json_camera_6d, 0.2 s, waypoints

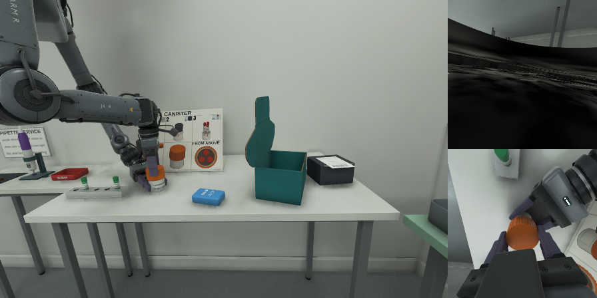R -252 74 767, 7 97 25, -22 -23 95, 62. L -253 131 786, 70 46 -55, 69 -23 69, 55. Base. Camera 330, -6 -97 -25
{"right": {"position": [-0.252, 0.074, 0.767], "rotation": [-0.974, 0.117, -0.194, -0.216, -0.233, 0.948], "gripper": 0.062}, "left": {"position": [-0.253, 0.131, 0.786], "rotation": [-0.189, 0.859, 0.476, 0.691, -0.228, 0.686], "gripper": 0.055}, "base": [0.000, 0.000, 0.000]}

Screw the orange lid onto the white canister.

{"right": {"position": [-0.253, 0.076, 0.768], "rotation": [-0.868, -0.080, 0.489, 0.492, -0.254, 0.832], "gripper": 0.056}, "left": {"position": [-0.253, 0.130, 0.785], "rotation": [-0.195, 0.861, 0.469, 0.682, -0.225, 0.696], "gripper": 0.050}, "base": [0.000, 0.000, 0.000]}
